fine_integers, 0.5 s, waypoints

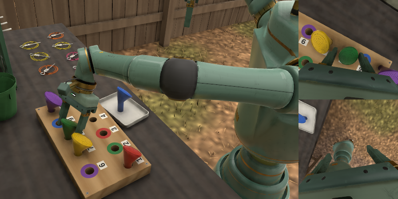R 395 -193 1107, 0 0 -100, 0 -100 0, 110. L 681 263 894, 21 37 -90, 87 -50 0, 66. Camera 402 814 1466, 8 -79 -60, -98 -17 9
39522,-19346,110660,31411,-1,-23,11000,68131,26330,89444,-24808,-14350,-5557,6574

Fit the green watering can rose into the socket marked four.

39501,-19382,110663,31412,-1,-16,11000,68137,26315,89444,-24819,-14327,-5586,1082
